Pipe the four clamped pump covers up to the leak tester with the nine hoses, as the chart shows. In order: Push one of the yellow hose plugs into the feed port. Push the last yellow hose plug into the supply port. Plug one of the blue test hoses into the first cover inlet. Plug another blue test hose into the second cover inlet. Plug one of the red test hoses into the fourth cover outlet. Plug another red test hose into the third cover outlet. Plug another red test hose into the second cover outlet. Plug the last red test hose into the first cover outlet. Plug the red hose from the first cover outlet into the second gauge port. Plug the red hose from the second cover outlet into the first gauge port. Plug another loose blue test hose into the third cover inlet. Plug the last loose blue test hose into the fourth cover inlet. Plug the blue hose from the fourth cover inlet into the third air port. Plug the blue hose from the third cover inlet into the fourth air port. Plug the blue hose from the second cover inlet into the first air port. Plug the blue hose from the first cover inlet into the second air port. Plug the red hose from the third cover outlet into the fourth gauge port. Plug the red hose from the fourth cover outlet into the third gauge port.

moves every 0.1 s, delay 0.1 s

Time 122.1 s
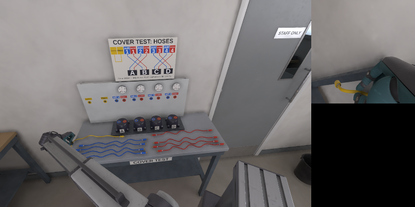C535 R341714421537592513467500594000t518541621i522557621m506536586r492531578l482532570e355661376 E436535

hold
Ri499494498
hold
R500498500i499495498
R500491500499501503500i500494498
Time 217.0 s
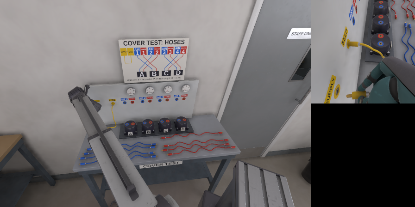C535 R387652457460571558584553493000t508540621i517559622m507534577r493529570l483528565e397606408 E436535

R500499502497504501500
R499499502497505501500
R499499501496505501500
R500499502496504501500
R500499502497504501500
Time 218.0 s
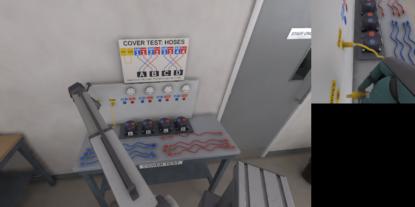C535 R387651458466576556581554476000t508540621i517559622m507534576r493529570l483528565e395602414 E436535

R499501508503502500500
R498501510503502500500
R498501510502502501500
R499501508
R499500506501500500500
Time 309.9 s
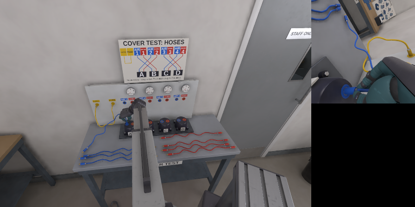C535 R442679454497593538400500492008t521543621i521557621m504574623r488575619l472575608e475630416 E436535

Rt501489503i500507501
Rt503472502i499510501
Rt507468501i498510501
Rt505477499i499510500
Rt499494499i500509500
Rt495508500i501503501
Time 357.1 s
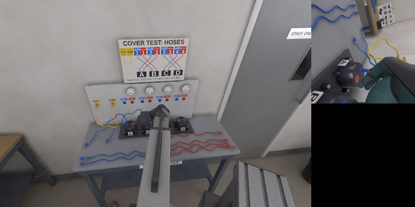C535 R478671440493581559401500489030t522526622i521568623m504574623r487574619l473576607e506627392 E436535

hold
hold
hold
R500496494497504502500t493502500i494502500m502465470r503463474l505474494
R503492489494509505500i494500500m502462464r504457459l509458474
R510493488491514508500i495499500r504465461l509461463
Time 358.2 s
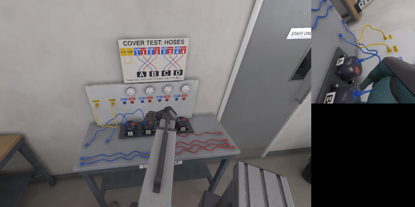C535 R490670434494591540405482527006t515530622i515566623m506536587r491532578l481532571e516627385 E436535

R536509499484524513500
R537509499485525514500
R537509499486525514500
R536509499486524514500
R534510498486524515500
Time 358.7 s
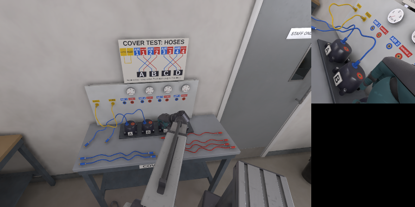C535 R510675433482597518433475570008t515529622i515566623m506536587r492532578l481532571e531631383 E436535

R532513498486523515500
R523518498485521515500
R513524499485519515500
R505527500486516514500
R502527501487514513500
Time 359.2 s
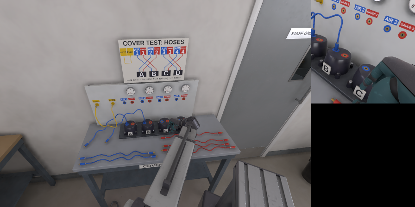C535 R523684431459591504474484595008t515529622i515566623m506536587r492532578l481532571e543640382 E436535

R500523502489511510500
R500517502492507507500
R499508501496503503500
hold
hold
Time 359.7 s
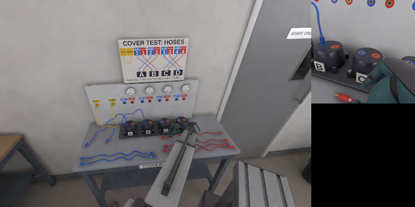C535 R524694432444583497492498600008t515529622i515566623m506536587r492532578l481532571e546649384 E436535

hold
hold
R493506500
R487512501
R483516502500500499500
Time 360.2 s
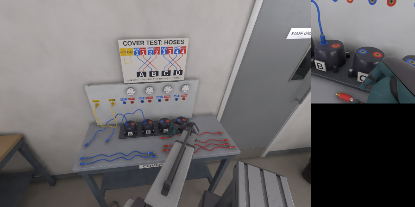C535 R522696432445583497492498600008t515529622i515566623m506536587r492532578l481532571e545650384 E436535

R483518501500500498500
R486517500
R491513500
R493511500
R495510500
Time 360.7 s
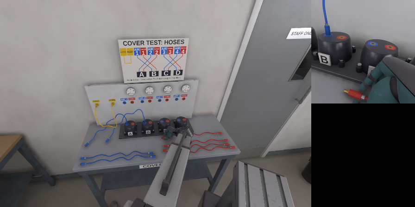C535 R516704432446584497492498600008t515529622i515566623m506536587r492532578l481532571e539656384 E436535

R497506500
Rt498499500
hold
Rt496498501
Rt497499501i501498500
R498501500501500501500t498502501i501495499
Rt498503500
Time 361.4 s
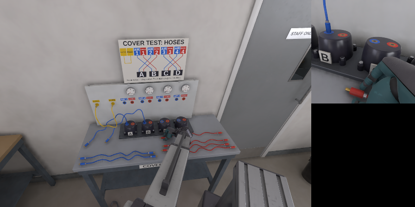C535 R515705433446584497492498600006t517530621i516565623m506536587r492532578l481532571e538658385 E436535

R498501500t498503500
Rt498504500i500502500
R499502501i499503501
Rt498504500i499504501
R499503500t497504500
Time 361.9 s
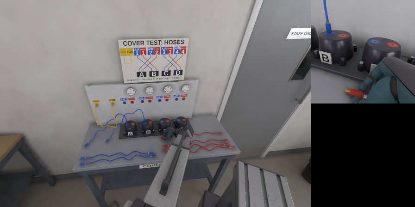C535 R515705433445584497491498600002t518534622i516564622m506536587r492532578l481532571e538658385 E436535

Rt497504500i500498500
Rt497504500i501496499
Ri501495499
Rt496504500i500497500
Rt498509496i501492499m500499498r500499498l501500498
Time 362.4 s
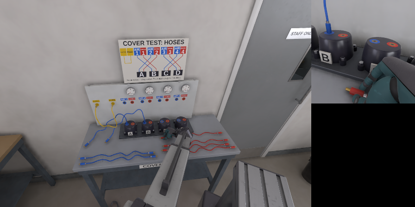C535 R515705433445584497492498600000t519537622i516563622m506536587r492532578l481532571e538659385 E436535

Rt499521490i503479494m500498496r500499496l502499496
Rt501529482i506468487r500499496
Rt501528484m500499496r500499496l503497499
Rr500499498
Rt500526485
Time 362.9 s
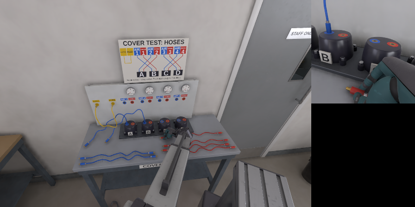C535 R515706432445584497492497600000t519540620i516562622m506535583r492530575l483531567e538659384 E436535

Rl502500503
Rl502500504
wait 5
R499496500
R499490500
R499485500
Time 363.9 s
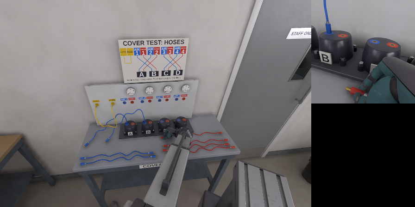C535 R515705432445584497492497600000t519540620i516561622m506535581r492530575l483528570e538658384 E436535

R499485500
R499490500
hold
hold
hold
R500489497
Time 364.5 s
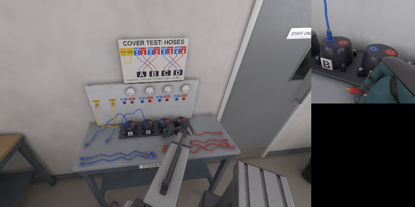C535 R515700432445584497492497600000t519540620i516561622m506535581r492530575l483528570e538654384 E436535

R502478494502499499500
R507472495507495495500
R511473499511490491500
R514477507513487489500
R515482513514485488500
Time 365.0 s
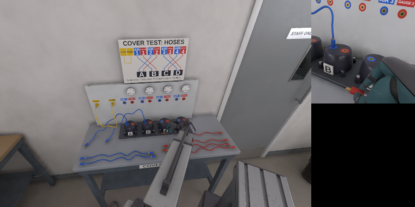C535 R517691431449586501486491599000t519540620i516561622m506535581r492530575l483528570e540646381 E436535

R515484514515484487500
R516483512515485487500
R516482510515486487500
R516482508515486487500
R516481507515486487500
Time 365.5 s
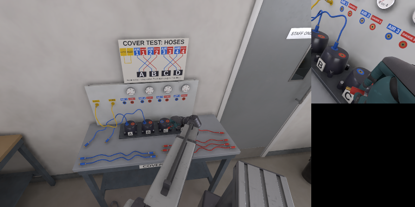C535 R527682437469594513457473586000t519540620i516561622m506535581r492530575l483528570e547638386 E436535

R516481506515486487500
R517481506515487486500
R517482507515487486500
R517486510515486486500
R519490514515486486500
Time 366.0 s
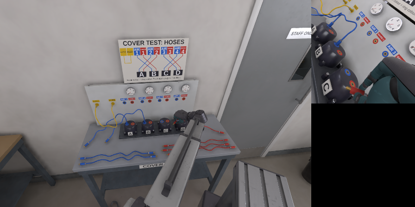C535 R537671442488593536428467561000t519540620i516561622m506535581r492530575l483528570e554631388 E436535

R519494516514486487500
R519496518514485487500
R520496519515485486500
R521496519515486486500
R520496518515487487500
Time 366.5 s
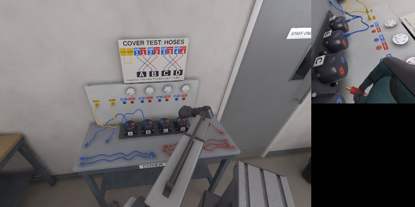C535 R549667452497582558408475530000t519540620i516561622m506535581r492530575l483528570e564630395 E436535

R519497517515487488500
R513502514513488489500
R508507511511489491500
R503513508509490492500
R500516507508490493500
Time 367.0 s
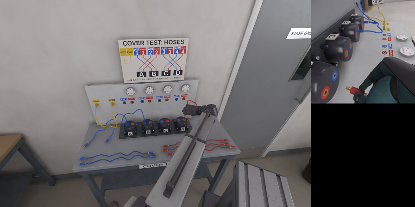C535 R557667460496566575401490504000t519540620i516561622m506535581r492530575l483528570e574632403 E436535

R499516506507491494500
R499513505506493496500
R498507502503496498500
hold
hold
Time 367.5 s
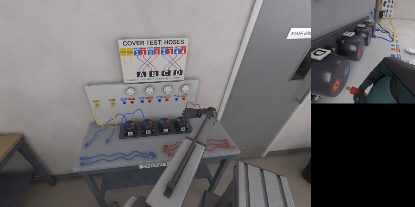C535 R558674464491557582401500489000t519540620i516561622m506535581r492530575l483528570e576640407 E436535

R499499500
hold
hold
hold
R499498500
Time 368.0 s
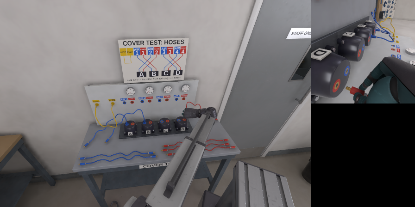C535 R557675464491557581401500489000t519540620i516561622m506535581r492530575l483528570e576640407 E436535

hold
hold
hold
R499503498502500499500
R499507498504500499500
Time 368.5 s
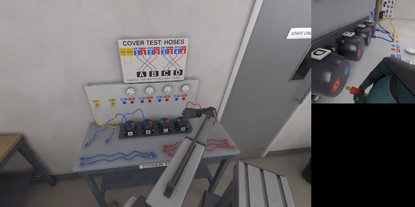C535 R558674464491557581401500489000t519540620i516561622m506535581r492530575l483528570e576639407 E436535

R499509497504500498500
R499509498503500498500
R499508498503500499500
R499507499
R499506499
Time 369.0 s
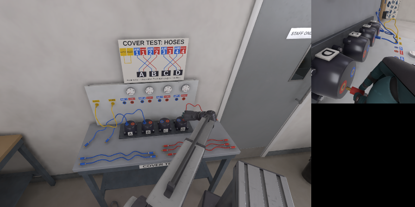C535 R558679463492552585401503489000t519540620i516561622m506535581r492530575l483528570e576644405 E436535

R499505499
hold
hold
R499500500500500499500
hold
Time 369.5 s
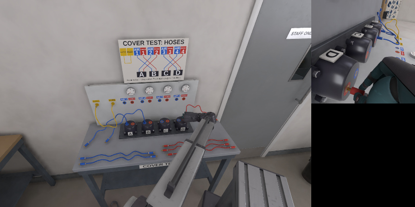C535 R558681463492552585401502489000t518540620i516561622m506535581r492530575l483528570e576646404 E436535

hold
hold
hold
hold
R499502500
